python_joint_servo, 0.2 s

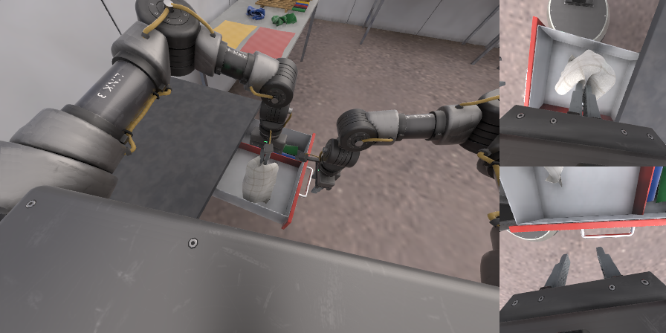R joints 88 25 -113 115 -68 -12 88, 427 -178 831, 0 0 -100, 100 0 0, 51. L joints 98 1 -112 94 -69 19 -7, 443 29 906, -21 3 -98, 16 99 0, 4. Torso joints 745. Base. Head 12 60. Camera 115 14 1424, 49 10 -87, 21 -98 0
right.servo_j([1.533, 0.438, -1.979, 2.012, -1.193, -0.206, 1.537])
right.gripper.move(0.051)
left.servo_j([1.711, 0.016, -1.962, 1.634, -1.197, 0.332, -0.128])
left.gripper.move(0.004)
torso.move(0.745)
base.move(0.000, 0.000, 0.000)
head.move(0.210, 1.048)

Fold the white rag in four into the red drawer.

left.servo_j([1.778, -0.008, -1.969, 1.528, -1.216, 0.420, -0.210])
left.gripper.move(0.000)
